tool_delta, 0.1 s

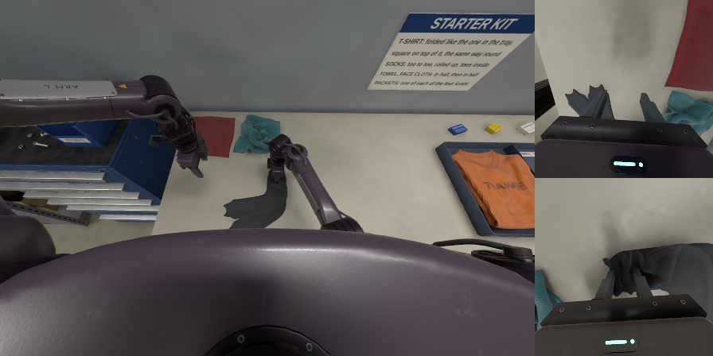R 46 720 377, 0 100 -4, -6 -4 -100, 33. L -232 548 323, 0 100 0, 5 0 100, 60. Base. Head 0 63. Camera 736, 0 89 45, 100 0 0

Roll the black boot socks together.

R500505503499500500493 L500500500 B500500500 E500500
